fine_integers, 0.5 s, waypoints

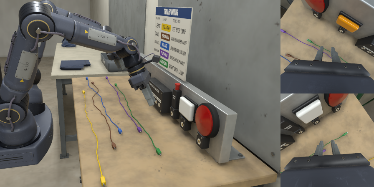R 565 -279 156, 41 -21 -89, -46 -89 0, 26. L 567 291 155, 42 20 -89, 44 -90 1, 26. Base. Camera 261 -1113 496, 28 90 -33, 96 -28 4
56515,-27942,15601,28699,-6925,7024,2586,56715,29079,15522,-28781,-6749,-7085,2581,0,0,0

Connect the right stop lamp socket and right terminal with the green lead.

56198,-34471,11950,24455,-14310,5995,2586,56439,35481,11846,-24695,-14064,-6028,2581,-8,-8,-6
